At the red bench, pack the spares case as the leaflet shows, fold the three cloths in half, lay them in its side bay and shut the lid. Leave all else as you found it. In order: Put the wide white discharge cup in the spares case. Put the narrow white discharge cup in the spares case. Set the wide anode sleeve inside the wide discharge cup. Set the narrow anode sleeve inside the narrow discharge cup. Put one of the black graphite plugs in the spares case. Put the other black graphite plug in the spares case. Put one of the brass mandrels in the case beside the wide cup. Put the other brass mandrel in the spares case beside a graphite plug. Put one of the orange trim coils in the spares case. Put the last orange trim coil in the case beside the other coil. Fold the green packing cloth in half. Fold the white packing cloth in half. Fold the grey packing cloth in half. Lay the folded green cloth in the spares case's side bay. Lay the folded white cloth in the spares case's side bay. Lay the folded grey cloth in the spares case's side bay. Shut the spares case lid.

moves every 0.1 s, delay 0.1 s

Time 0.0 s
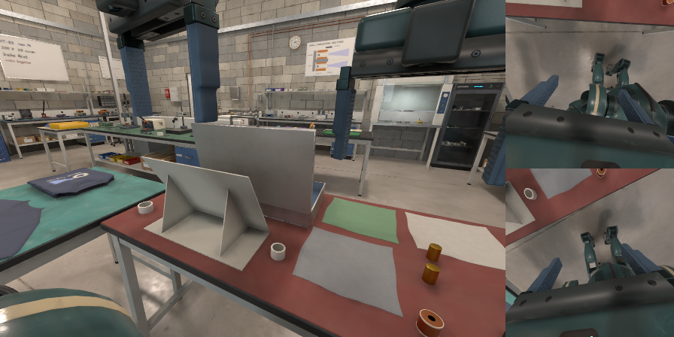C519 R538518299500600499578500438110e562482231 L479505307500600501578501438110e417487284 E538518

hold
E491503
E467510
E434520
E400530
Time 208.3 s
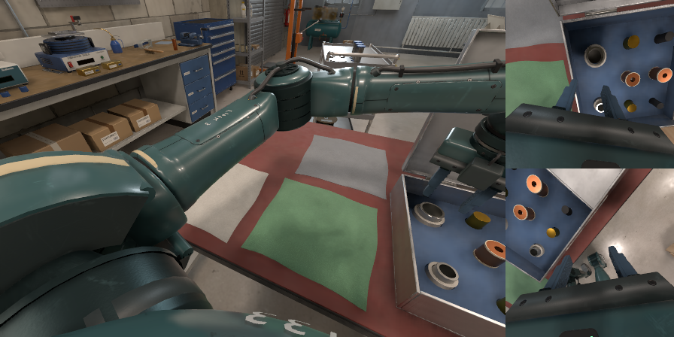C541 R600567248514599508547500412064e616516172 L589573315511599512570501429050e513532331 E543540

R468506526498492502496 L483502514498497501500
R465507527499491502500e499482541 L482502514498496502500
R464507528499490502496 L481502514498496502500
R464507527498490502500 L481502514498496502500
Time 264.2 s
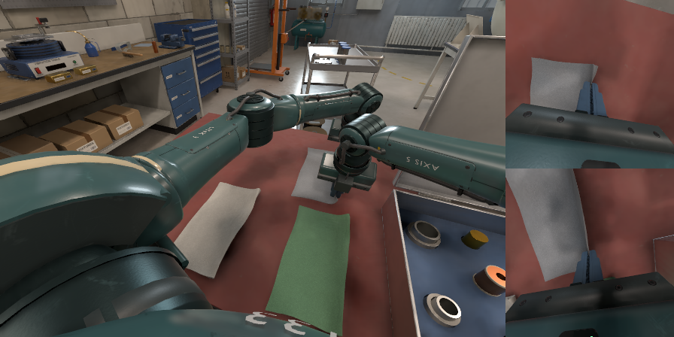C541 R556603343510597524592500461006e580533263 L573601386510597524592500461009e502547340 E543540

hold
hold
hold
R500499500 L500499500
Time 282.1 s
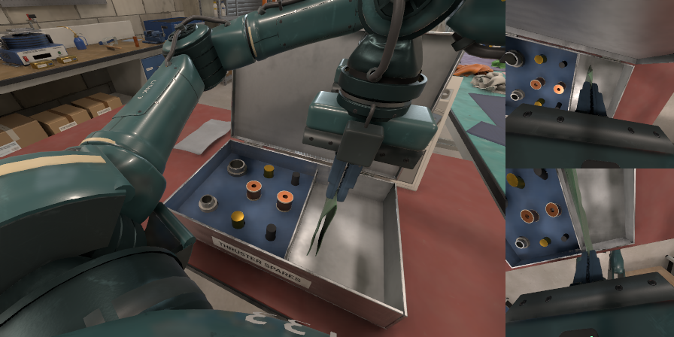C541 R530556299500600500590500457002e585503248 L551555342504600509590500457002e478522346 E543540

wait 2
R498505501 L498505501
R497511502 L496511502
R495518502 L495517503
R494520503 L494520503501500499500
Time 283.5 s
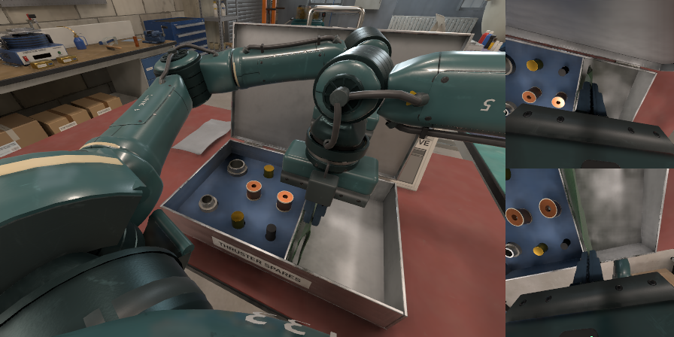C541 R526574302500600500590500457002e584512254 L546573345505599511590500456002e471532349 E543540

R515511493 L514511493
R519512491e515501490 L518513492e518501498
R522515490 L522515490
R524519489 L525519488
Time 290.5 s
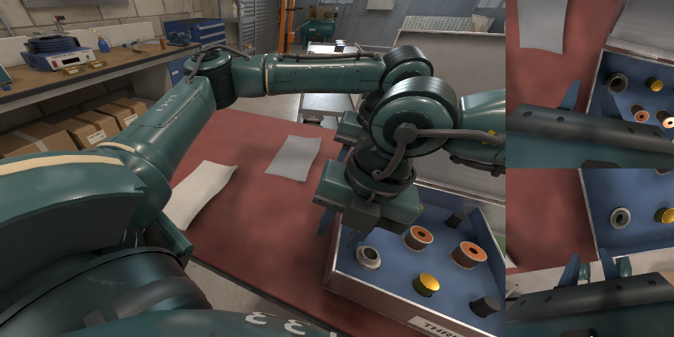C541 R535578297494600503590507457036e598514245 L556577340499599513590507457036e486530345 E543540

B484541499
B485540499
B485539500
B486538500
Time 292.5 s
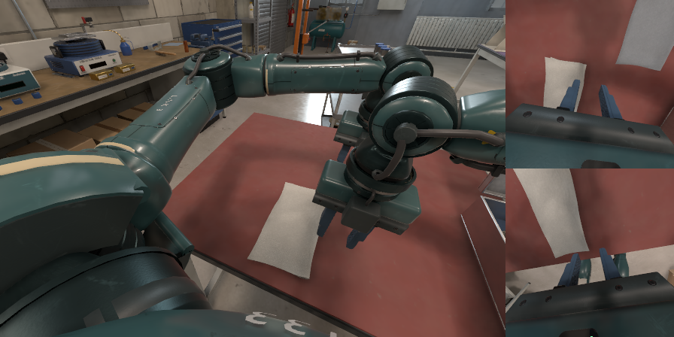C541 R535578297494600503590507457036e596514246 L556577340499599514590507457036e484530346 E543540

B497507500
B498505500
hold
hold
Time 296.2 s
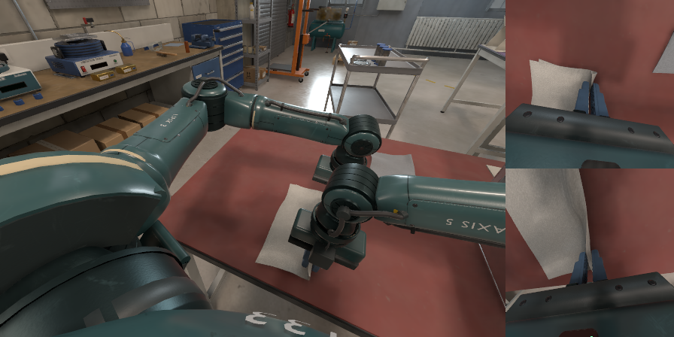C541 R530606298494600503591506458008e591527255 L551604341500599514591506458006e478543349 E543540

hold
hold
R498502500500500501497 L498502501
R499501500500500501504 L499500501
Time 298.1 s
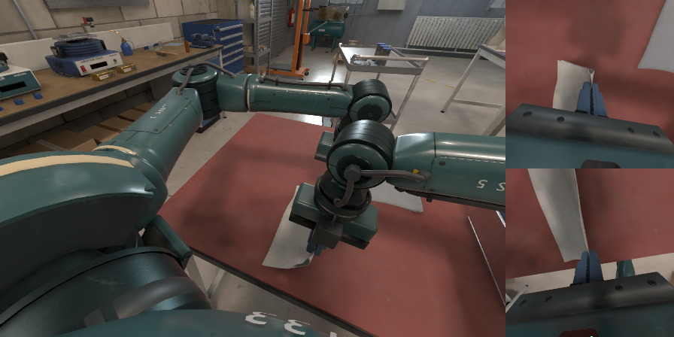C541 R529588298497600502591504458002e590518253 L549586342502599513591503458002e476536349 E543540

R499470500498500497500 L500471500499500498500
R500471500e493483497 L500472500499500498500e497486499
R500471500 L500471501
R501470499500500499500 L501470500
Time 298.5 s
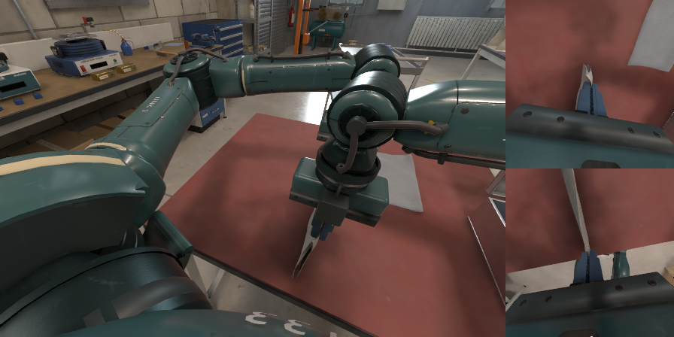C541 R529575298499600500591501458002e588512251 L549574342505599511591500458002e474530348 E543540

R502471499 L502471499
R502471499 L502471499
R502471499 L502471500
R502472499 L502472499
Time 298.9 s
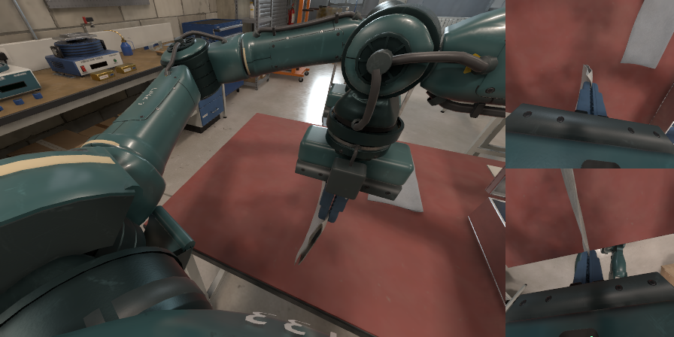C541 R529563298500600500591500458002e587507249 L550561342505599511591500458002e476525347 E543540

R502478499 L502478499
R501486499 L502486500
R501493500 L501493501
R500498500
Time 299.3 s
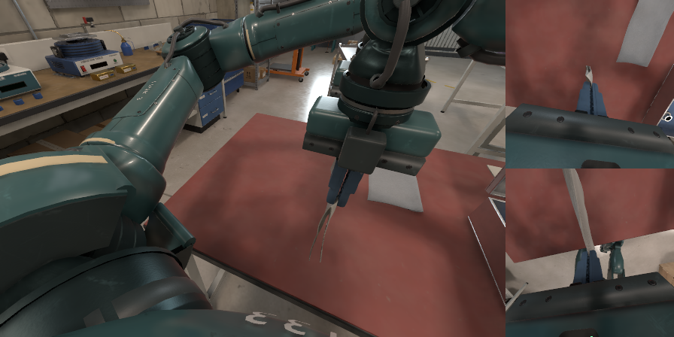C541 R530556298500600500591500458002e587504248 L551554341505599511591500457002e478522346 E543540

hold
hold
hold
hold
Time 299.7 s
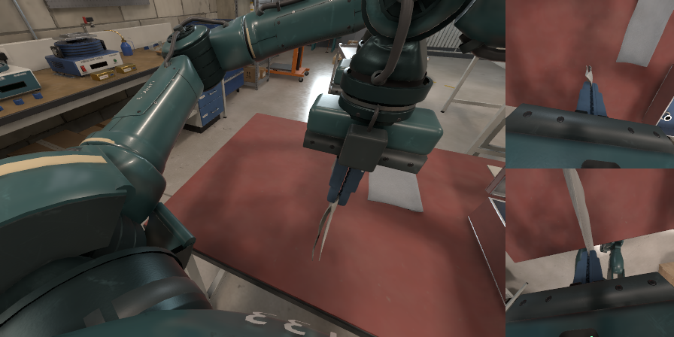C541 R530556298500600500591500458002e587504248 L551554341505599511591500457002e478522346 E543540

hold
hold
hold
hold
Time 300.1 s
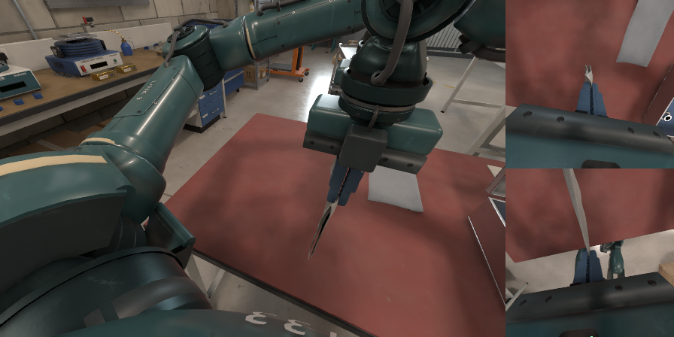C541 R530556298500600500591500458002e587504248 L551554341505599511591500457002e478522346 E543540

hold
hold
hold
hold
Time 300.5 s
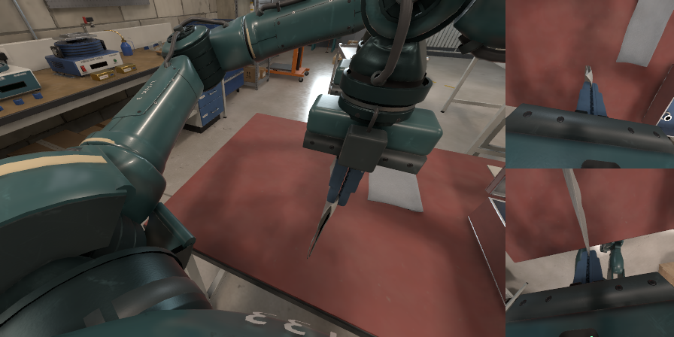C541 R530556298500600500591500458002e587504248 L551554341505599511591500458002e478522346 E543540

hold
hold
hold
hold
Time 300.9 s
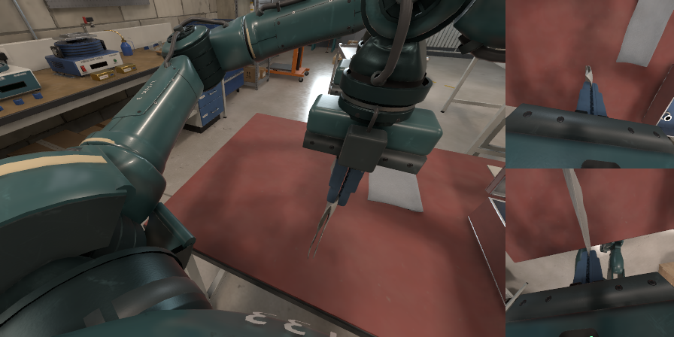C541 R530556298500600500591500458002e587504248 L551554341505599511591500458002e478522346 E543540

hold
hold
hold
hold
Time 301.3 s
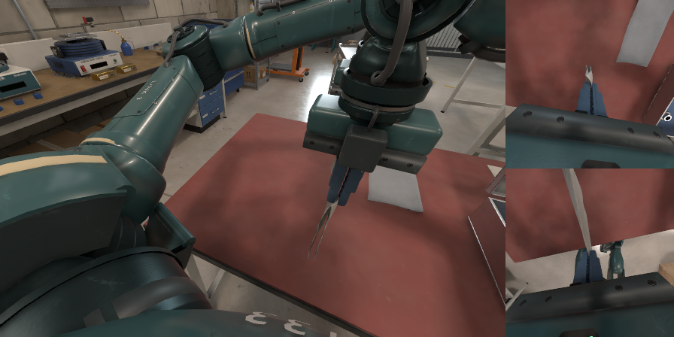C541 R530556298500600500591500458002e587504248 L551554341505599511591500458002e478522346 E543540

hold
hold
hold
hold
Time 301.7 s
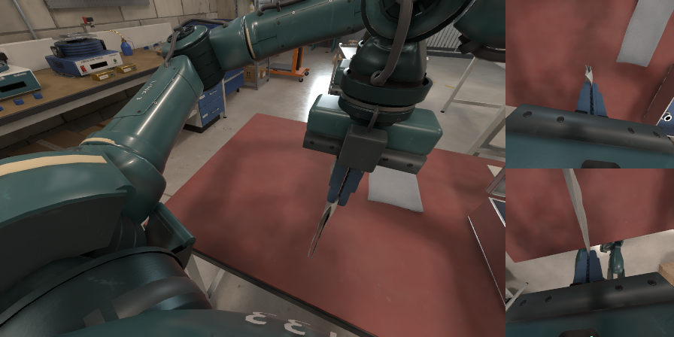C541 R530556298500600500591500458002e587504248 L551554341505599511591500458002e478522346 E543540

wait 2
B500499500
B501497500
B502495500
B503493500
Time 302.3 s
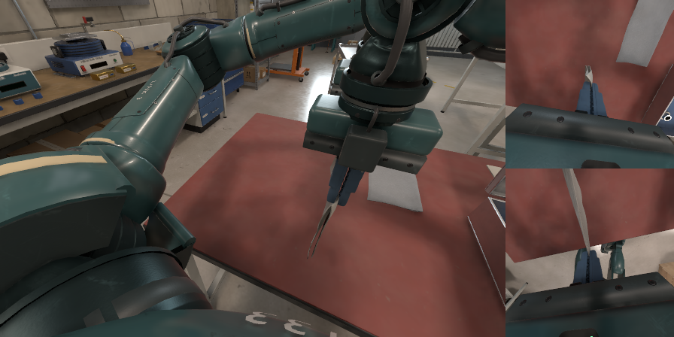C541 R530556298500600500591500458002e587504248 L551554341505599511591500457002e478522346 E543540

B504490500
B505488500
B506485500
B507483500
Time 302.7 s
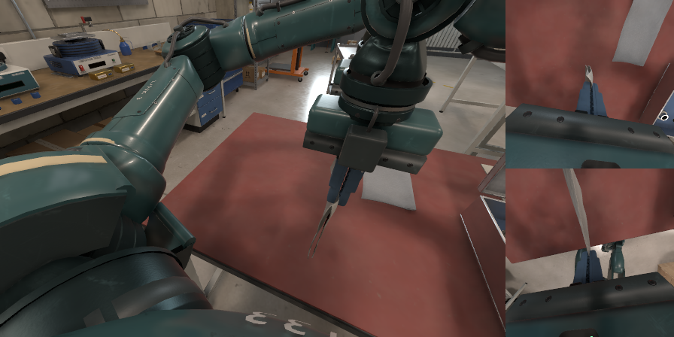C541 R530556298500600500591500458002e587504247 L551554341505599511591500457002e479522346 E543540

B508481500
B508479500
B509477500
B510475501
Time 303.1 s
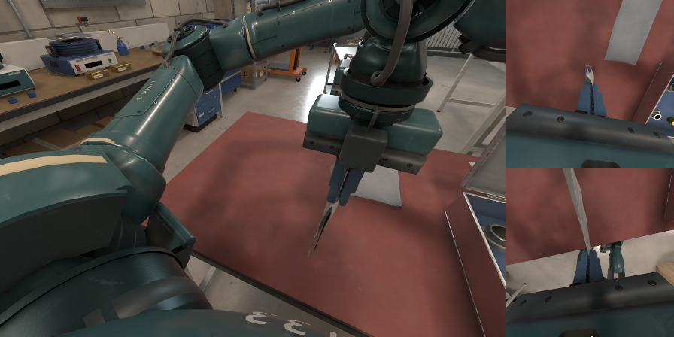C541 R530556298500600500591500458002e588504247 L551555341505599511591500458002e479522346 E543540

B511473501
B511471500
B512469500
B513468500
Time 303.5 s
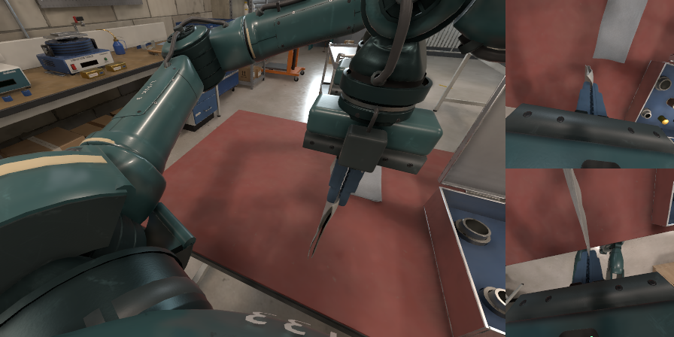C541 R530556298500600500591500458002e588504247 L551554341505599511591500458002e480522345 E543540

B514466500
B514465500
B514464501
B515462501
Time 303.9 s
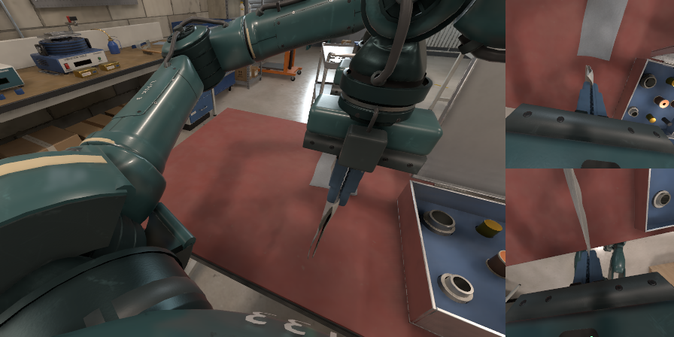C541 R530556298500600500591500458002e588504247 L551554341505599511591500458002e480522345 E543540

L500500500 B515461500
B516461500
B516460500
B516459501
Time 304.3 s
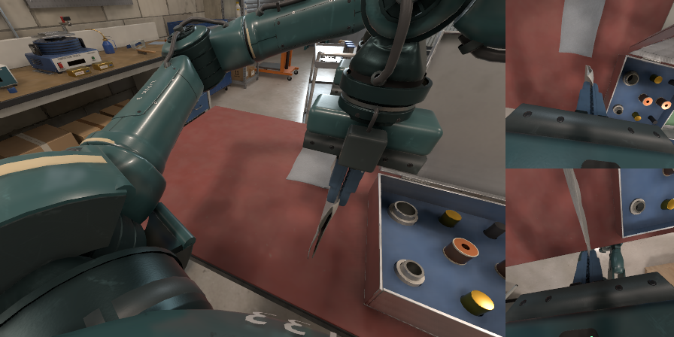C541 R530556298500600500591500458002e589504247 L551554341505599511591500458002e480522345 E543540

B516459500
B516459500
B517459500
B517458501
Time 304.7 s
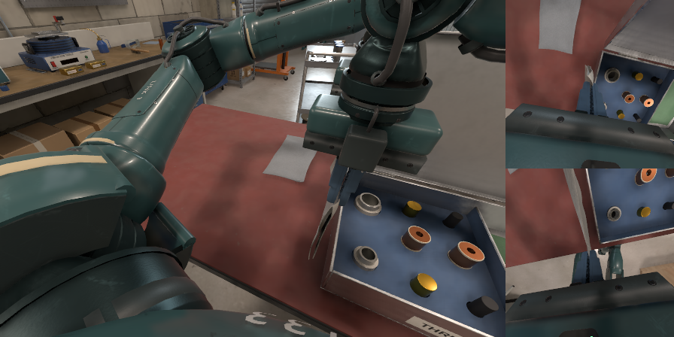C541 R530556298500600500591500458002e587504248 L551554341505599511591500458002e478522346 E543540

B517458501
B516459500
B516459500
B516460500
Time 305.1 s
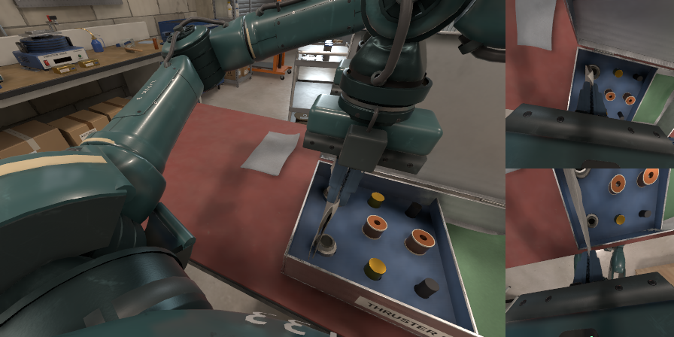C541 R530556298500600500591500458002e587504248 L551554341505599511591500458002e478522346 E543540

B516461501
B515461501
B514463500
B514463500
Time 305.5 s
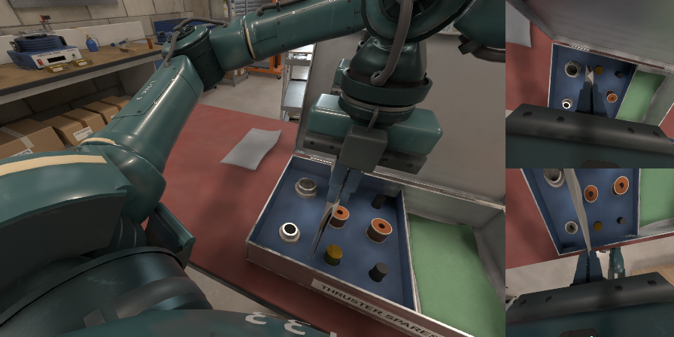C541 R530556298500600500591500458002e589504247 L551555341505599511591500458002e480522345 E543540

B514465500
B514466500
B513468500
B513469501
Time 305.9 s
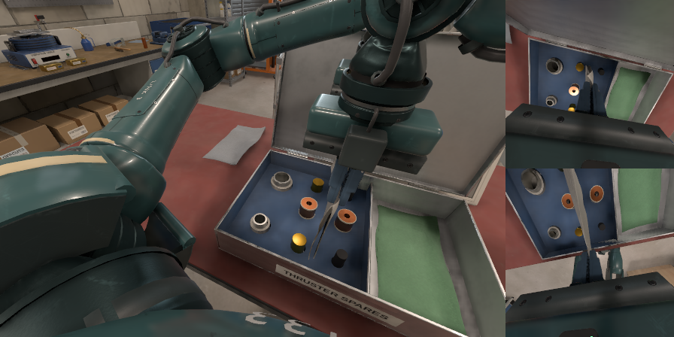C541 R530556298500600500591500458002e588504247 L551554341505599511591500458002e480522345 E543540

B512471501
B511472500
B510474500
B509476500
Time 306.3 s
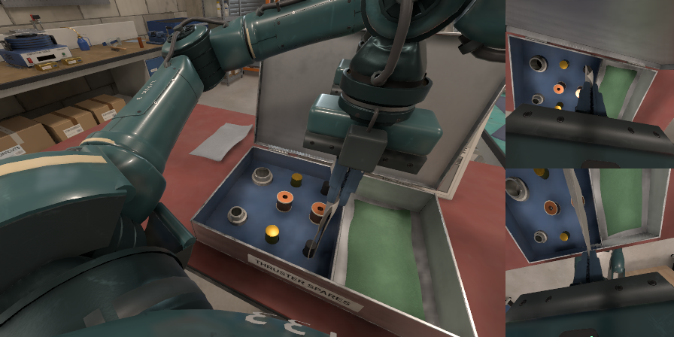C541 R530556298500600500591500458002e588504247 L551554341505599511591500458002e479522345 E543540

B508478500
B508481500
B507483500
B506485500
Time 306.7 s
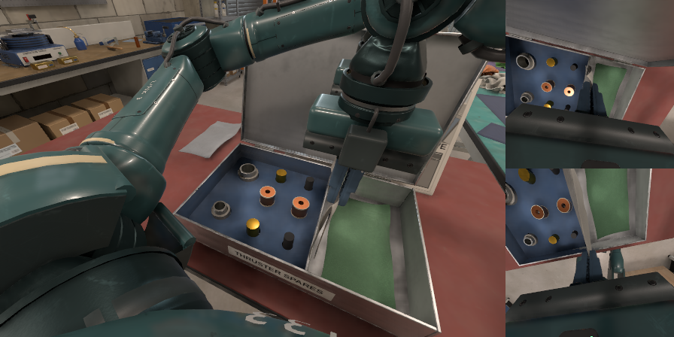C541 R530556298500600500591500458002e587504248 L551554341505599511591500458002e479522346 E543540

B505487500
B504489500
B503492500
B502494500
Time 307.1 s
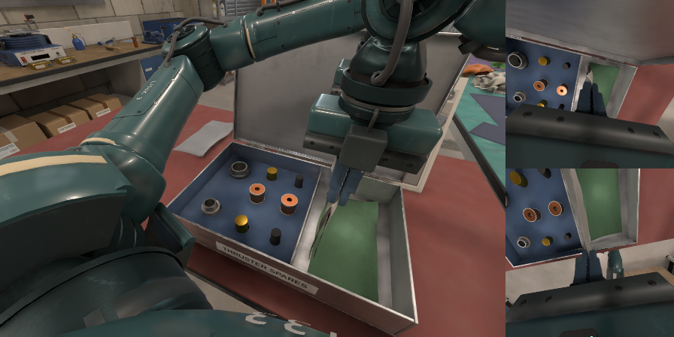C541 R530556298500600500591500458002e587504248 L551554341505599511591500458002e478522346 E543540

hold
hold
hold
hold
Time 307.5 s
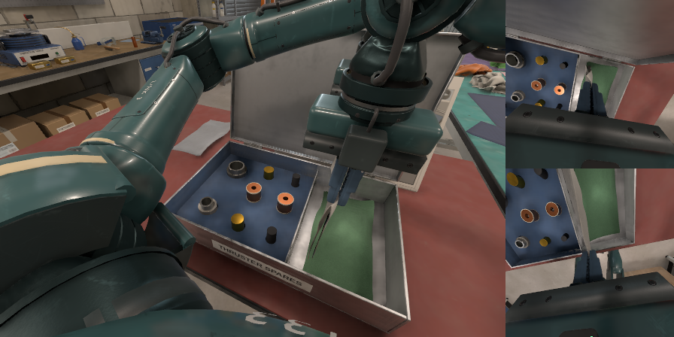C541 R530556298500600500591500458002e587504248 L551554341505599511591500458002e478522346 E543540

hold
hold
hold
hold
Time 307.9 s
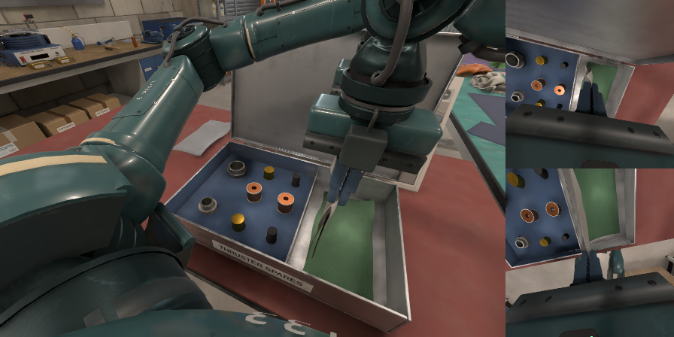C541 R530556298500600500591500458002e587504248 L551554341505599511591500458002e478522346 E543540

hold
hold
hold
R499505501 L499505501
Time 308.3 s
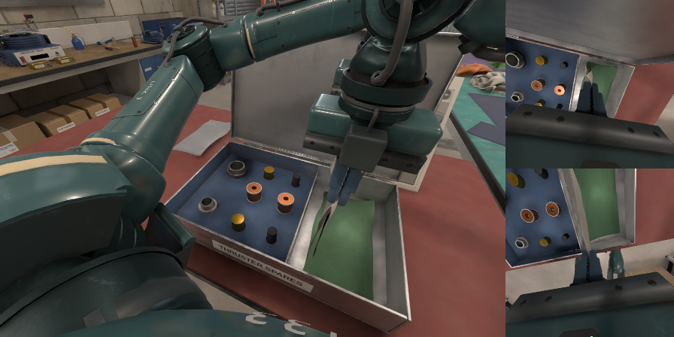C541 R530556298500600500591500458002e587504248 L551554341505599511591500458002e478522346 E543540

R498511501 L498511501
R496516502 L496516502
R496518503 L496518503
R495520503 L495520503
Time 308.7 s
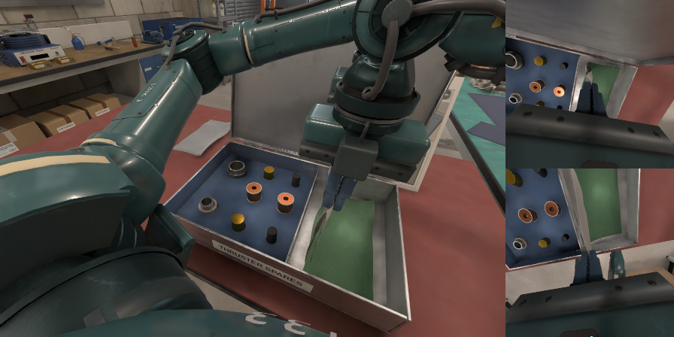C541 R529560298500600500591500458002e586506249 L550558342505599511591500458002e477524347 E543540

R495521503 L496521503
R496521503 L496521503
R496519502 L496520502
R498515501 L497515501
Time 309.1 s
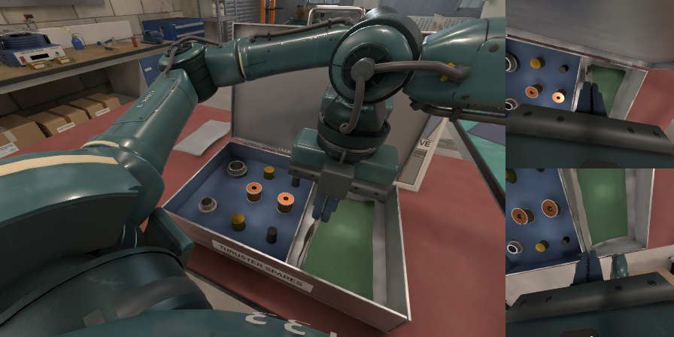C541 R527569300500600500591500458002e586511252 L548568343505599511591500458002e473530348 E543540

R499511500 L499511500
R504510498 L504509498
R509510496 L509510496
R514511494 L515511494
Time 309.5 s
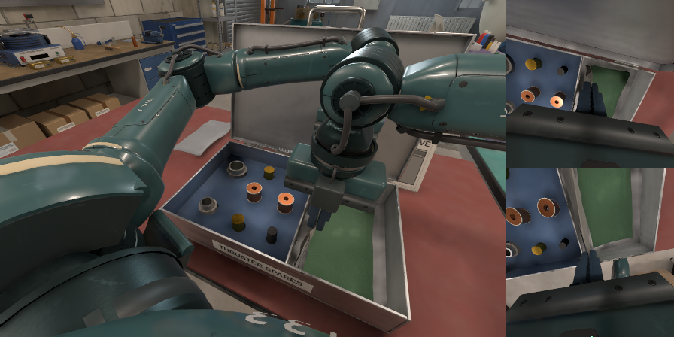C541 R527574299500600500591500458002e586512253 L548573343505599511591500458002e473531349 E543540

R518512492 L518512492500501499500
R522515489e518504488 L522516489e520503496
R525519488499501500500e520505486 L525520488
R526523488 L526523487
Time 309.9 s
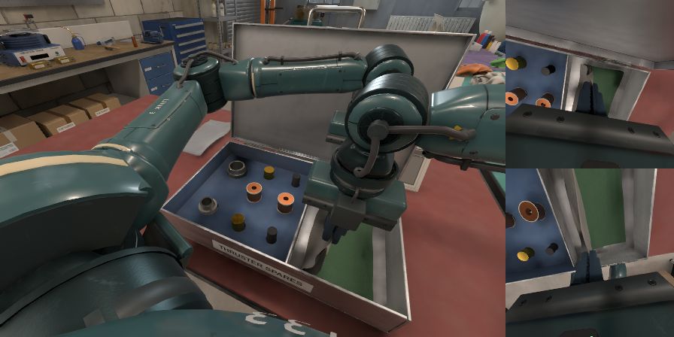C541 R534579296500600500591500458002e593514249 L555578340505599511590500457002e480533348 E543540

R526527488 L526526488
R525528488 L525528488
R523528489 L523528489
R519526491 L518526491
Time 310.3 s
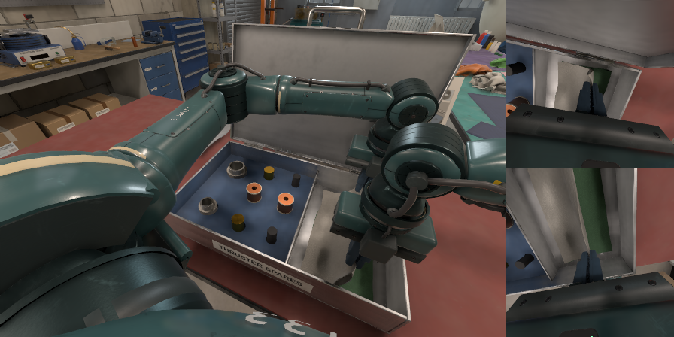C541 R545590291500600500590500457002e601519243 L566589335505599511590500457002e491538345 E543540

R514522494 L514522493
R509515496 L509515496
R506510498 L505510497
R503505499 L503505498
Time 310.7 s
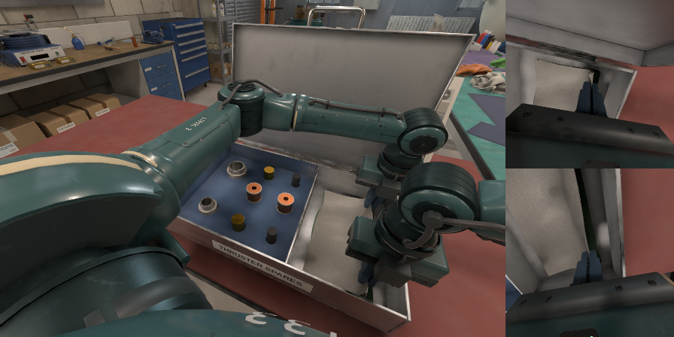C541 R552600288500600500590500457002e606525239 L572599331505599511590500457002e497543342 E543540

hold
R500500500 L500500500
hold
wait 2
R500500500500500500530 L500500500500500500530
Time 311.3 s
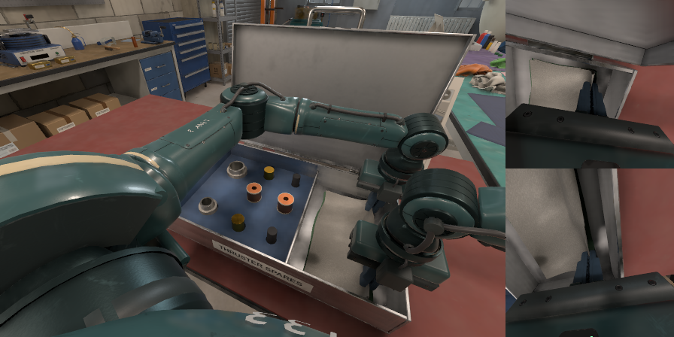C541 R552601288500600500590500457002e606525239 L573600331505599511590500457002e498543342 E543540

hold
hold
hold
hold
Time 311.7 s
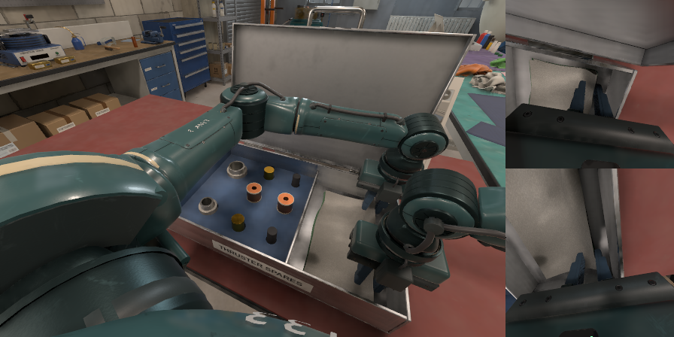C541 R552601288500600500590500457029e606525239 L573600331505599511590500457025e498543342 E543540

hold
R500496500 L499495500
R500488500 L499488500
R499480500e500496498 L499479501e499487500
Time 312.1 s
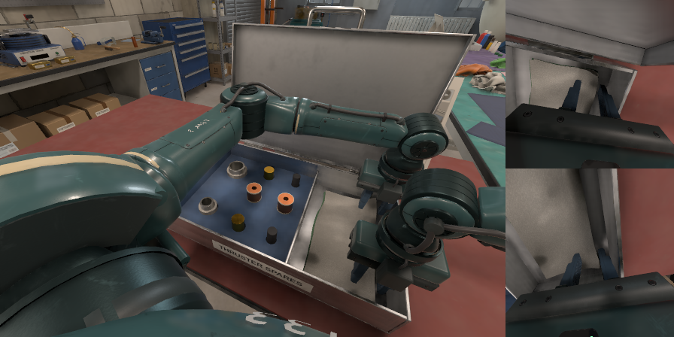C541 R552600287500600500590500457032e606525239 L573599331505599511590500457032e498543342 E543540

R497475501e497485497 L498474501e498484501
R494474503502500500504 L493473503501499500504
R489476505504499499500 L486476505502499500500
R483480508506499499500 L481480509504499501500
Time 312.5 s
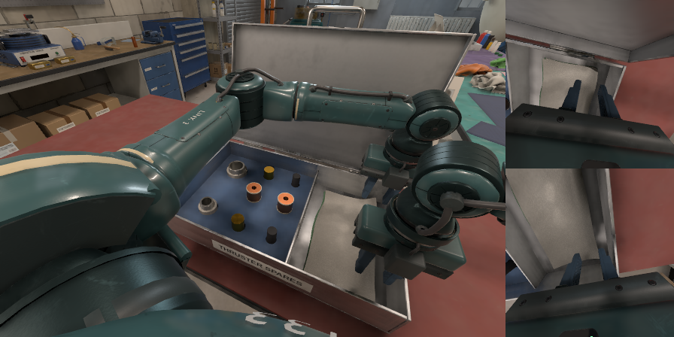C541 R550589288500600502590501457036e605518238 L571588332506599512591500458036e495536343 E543540

R479483511508499499500 L476484511505499501500
R476485512509498499500 L474485512505498500500
R475486512509498499500 L472486512505498500500
R475486513509499499500 L472486512505498501500
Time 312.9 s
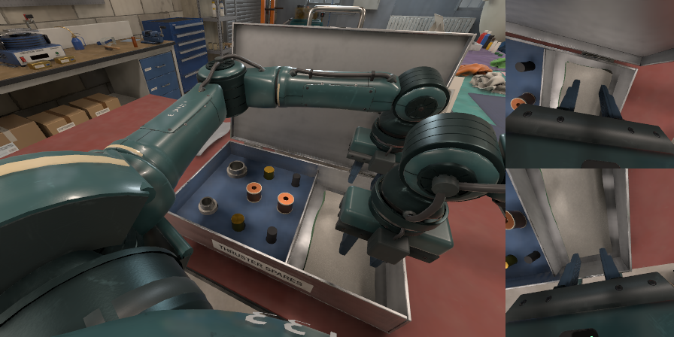C541 R541582293502599513591504460036e599513242 L560581336505598519591503460036e485533346 E543540

R475486513509499499500 L472486512505499501500
R478487511508499499500 L476488511504499501500e477492504
R484491508505499499500 L483491508503499500500e483492502
R491494505503499499500 L490495504
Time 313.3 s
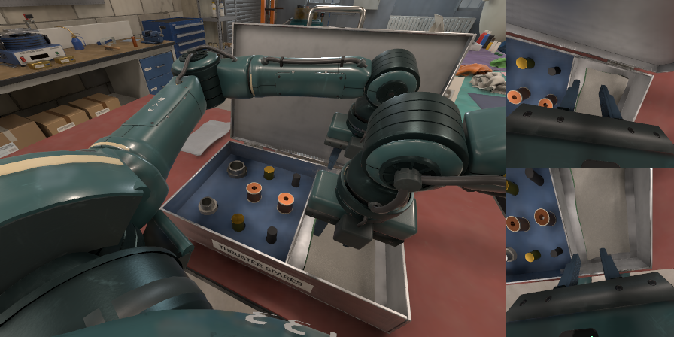C541 R532577298503597525592507461036e593509246 L550575341504597526592506462036e476530348 E543540

hold
R499500500
hold
hold
